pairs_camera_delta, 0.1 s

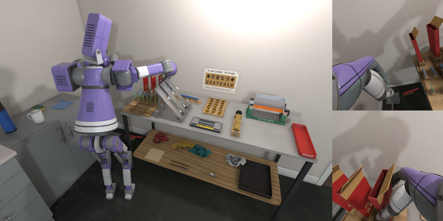R -46 -296 1777, -61 57 55, 39 -38 84, 75, tips 15 3 125, 23 93 126, 6 93 125, -10 40 61. L -410 -312 1650, 1 84 54, -4 54 -84, 5, tips 15 -32 124, 16 -61 125, 6 -44 74, -10 -40 66. Base. Camera 881, -1 -84 -54

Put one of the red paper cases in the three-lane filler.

R: position x=+0 y=-27 z=-19 rotation rx=+5.3 ry=+1.3 rz=-2.1 grip=-16 thumb thumb_x=+0 thumb_y=+4 thumb_z=+0 index index_x=+0 index_y=+0 index_z=+0 middle middle_x=+0 middle_y=-5 middle_z=+0 ring ring_x=+0 ring_y=+0 ring_z=-2 | L: position x=+0 y=+0 z=-1 grip=+1 thumb thumb_x=+0 thumb_y=+0 thumb_z=+0 index index_x=+0 index_y=+0 index_z=+0 middle middle_x=+0 middle_y=+0 middle_z=+0 ring ring_x=+0 ring_y=+0 ring_z=+0 | base forward=+0 left=+0 turn_left=+0.0
